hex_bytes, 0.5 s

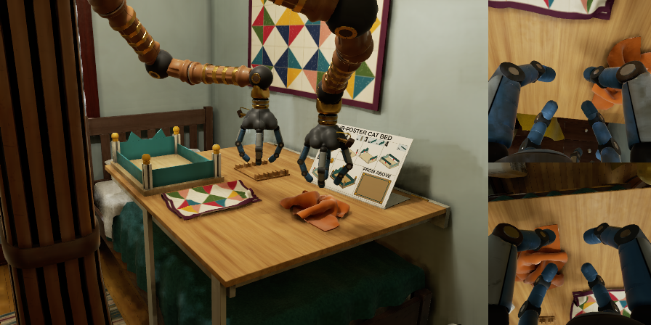R 263 435 1284, 0 100 0, -95 0 30, 65, tips 0 -42 179, 42 0 179, 0 42 179, -42 0 179. L 60 414 1448, 0 100 -1, 8 1 100, 65, tips 0 42 179, 42 0 179, 0 -42 179, -42 0 179. Base. Camera 645, 0 29 96, 100 -2 0

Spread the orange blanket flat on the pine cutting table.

66E89D72E7F17F177FAB3800800800800800800800800800800800800585CA37C37EF80B55FAA4800800800800800800800800800800800800800800800
